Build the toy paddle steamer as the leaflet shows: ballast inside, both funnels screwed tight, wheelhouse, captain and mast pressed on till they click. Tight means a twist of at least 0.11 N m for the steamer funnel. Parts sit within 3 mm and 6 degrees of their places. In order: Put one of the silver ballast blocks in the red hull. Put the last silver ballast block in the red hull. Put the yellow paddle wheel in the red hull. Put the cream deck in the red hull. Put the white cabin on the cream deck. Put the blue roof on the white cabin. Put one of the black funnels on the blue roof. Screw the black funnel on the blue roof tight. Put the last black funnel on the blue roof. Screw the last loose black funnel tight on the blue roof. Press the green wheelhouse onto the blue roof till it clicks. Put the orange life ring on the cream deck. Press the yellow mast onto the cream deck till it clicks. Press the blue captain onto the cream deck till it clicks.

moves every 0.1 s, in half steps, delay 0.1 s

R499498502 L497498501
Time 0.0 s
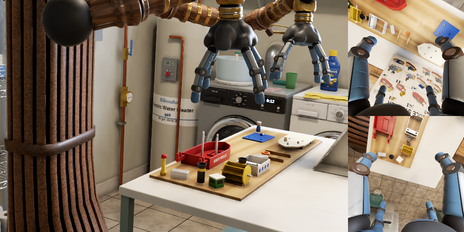C513 R541554573509599506554500416195t500390679i609500679m500609679r391500679e446514523 L610557676498599485437511577195t500610679i610500679m500390679r390500679e569520777

B496497494
B484490479
R492498499 L494496499 B471483462
B462478450
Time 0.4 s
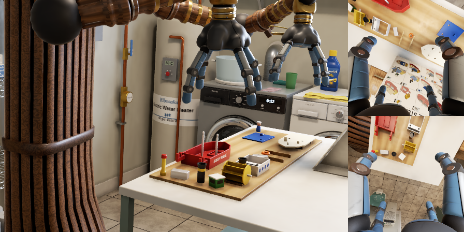C513 R537555570508600506552501414195t500390679i609500679m500609679r391500679e438514522 L608558671497599485439510578195t500610679i610500679m500390679r390500679e568520772

B461477448
B467480457
B480488474
hold
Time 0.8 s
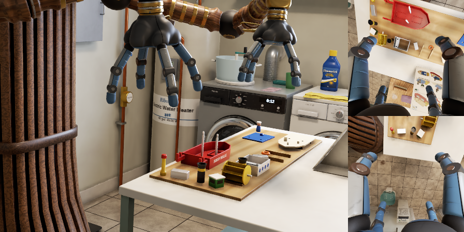C513 R491554549511599505537500407195t500390679i609500679m500609679r391500679e393514519 L577555638497599486452511587195t500610679i610500679m500390679r390500679e559520747

hold
hold
hold
hold
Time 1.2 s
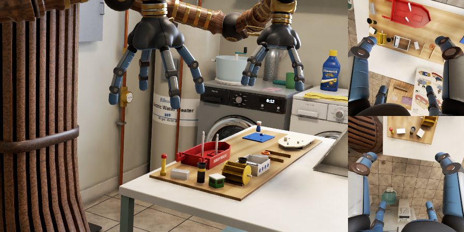C513 R496555551509599504537501407195t500390679i609500679m500609679r391500679e391514519 L582558639495599486452510587195t500610679i610500679m500390679r390500679e558520745

L483490499
hold
hold
hold
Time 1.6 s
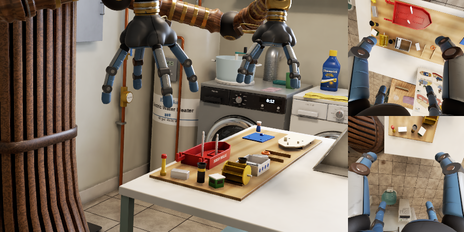C513 R492554549510599504537500407195t500390679i609500679m500609679r391500679e389514519 L578557638496599486452511587195t500610679i610500679m500390679r390500679e558520745

hold
R502510516t500505500i495500500m500495500r505500500e508484497 L495496522502498496500e501482518
R506526531499498502500t500510500i490500500m500490500r510500500e515472496 L492496542503494493500e501466542
R514538546t500511500i489500500m500489500r512500500e533490500 L493496565506490492500e497460560
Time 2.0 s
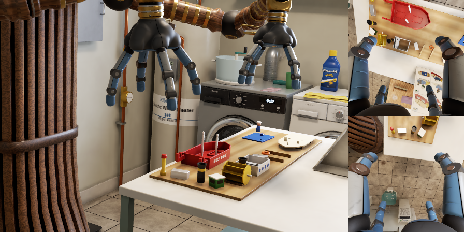C513 R494557552509599504537501407193t500393679i606500679m500606679r394500679e390513519 L579557641497599487451510587195t500610679i610500679m500390679r390500679e558519747

R524550559499498502500t500509500i489500500m500489500r511500500e549516504 L492498580507490490500e492454571
R532564571497498503500t500507500i489500500m500489500r511500500e564530509 L493500598508488488500e485460583
R534572581496496505500t500505500i489500500m500489500r511500500e573534513 L491500608508484486500
R534576585498496504500t500505500i489500500m500489500r511500500e579538520 L490500614509484484500
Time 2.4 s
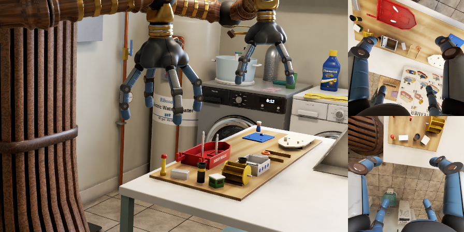C513 R499569565507600503539500408167t500406679i592500679m500592679r408500679e399514520 L578557660508599492444511582195t500610679i610500679m500390679r390500679e556510764

R534574585498496504500t500506500i489500500m500489500r511500500e581542525 L489498616511484485500
R532576585498496504500t500508500i489500500m500489500r511500500e578540526 L488498615511484485500
R532576580498496504500t500509500i489500500m500489500r511500500 L487500612509484484500
R530574575498496504500t500509500i489500500m500489500r511500500 L488500613507484484500
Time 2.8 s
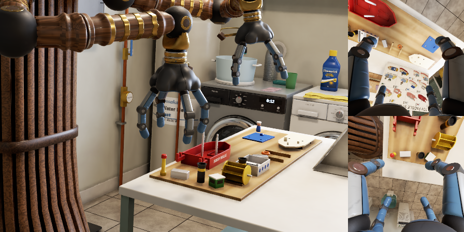C513 R507587583502600501541500409145t500414679i579500679m500579679r421500679e416522525 L576557686521598500436513576195t500610679i610500679m500390679r390500679e548507784

R525568566t500509500i488500500m500489500r512500500 L488498613508484482500
R520560553500498500500t500509500i488500500m500488500r512500500 L488500613508484482500e441492577
R513552539499498502500t500509500i488500500m500488500r512500500 L487498612508482482500e436490579
R508542526t500509500i488500500m500488500r512500500 L487498612506484481500e427494579
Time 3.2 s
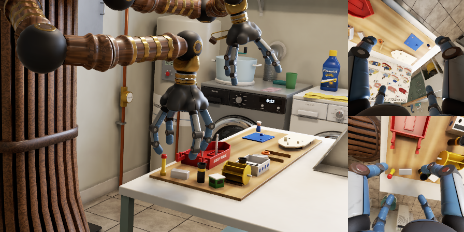C513 R513600596500600500543500410124t500424679i567500679m500567679r433500679e430530532 L575558708532594507430519569195t500610679i610500679m500390679r390500679e535507805

R503532512t500511500i488500500m500488500r512500500e513514510 L487500612506484481500e420500576
R500514504t500512500i487500500m500487500r513500500 L487498612506484481500e413502572
Rt500512500i487500500m500487500r513500500 L487500611505484480500e402506572
Rt500513500i487500500m500487500r513500500 L487502612505486480500e393508566
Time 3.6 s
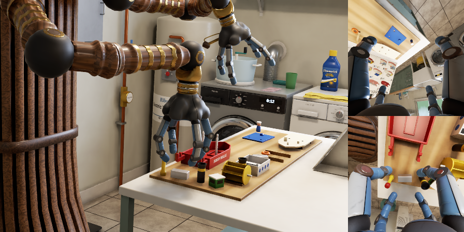C513 R514608600499600500544500410093t500439679i551500679m500551679r450500679e433533535 L573558737546587516425528560195t500610679i610500679m500390679r390500679e516507823

Rt500513500i494500500m500494500r506500500 L487500606505486480500e396506556
Rt500513499i494500499m500494499r506500499 L491498568503490488500
Rt500509499i498500499m500498499r502500499 L495496531502496495500
Rt500507497i485500495m500485495r515500495 L500498511502498496500
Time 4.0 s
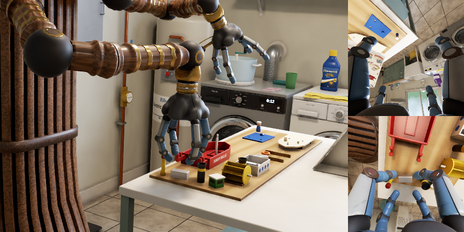C513 R514607600500600500544500410067t500455679i541500679m500541679r459500679e433533535 L572558756554581522424536555195t500610679i610500679m500390679r390500679e493508836

Rt500501500i498500500m500498500r501500500 L498500510
Rt500503501r499500501 L494498513501498498500
L493498515500498496500
Rt500501500i501500500m500501500r499500500 L494498513e489486504
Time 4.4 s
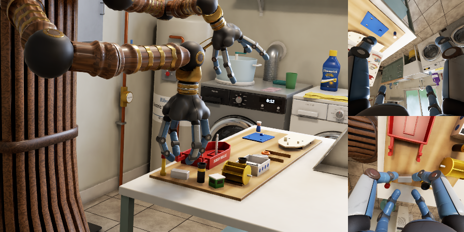C513 R515608600500600500544500410058t500458678i536500678m500536678r464500678e433533535 L572558758555580523424537554195t500610679i610500679m500390679r390500679e490509837

Rt500502500i501500500m500501500r499500500 L497496512501498498500e497448507
Rt500501500 L498496510502498496500e499418506
L497498512e497406501
L495498511499500497500e495388496
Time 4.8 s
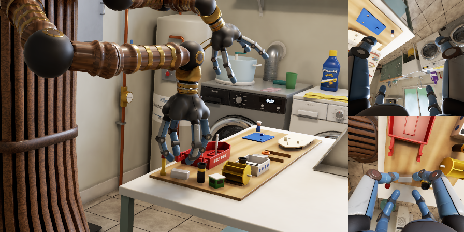C513 R515607600500600500544500410058t500461679i538500678m500538678r462500678e433534535 L572558762557578525425539553195t500610679i610500679m500390679r390500679e488499839

L495498511499500497500e499368487
L494496513e503358473
L493496515498498499500e499386473
L495498515498498499500e494440484
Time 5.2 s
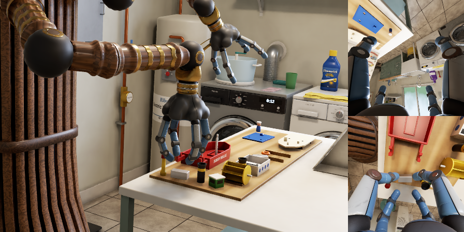C513 R514607600500600500544500410058t500461679i538500678m500538678r462500678e433533535 L572558764559577525425540553195t500610679i610500679m500390679r390500679e487471836

L495498515501498498500e493474497
L496498518501498498500e494466493
L497498527500498496500e494426473
L496498538499496493500e491406461
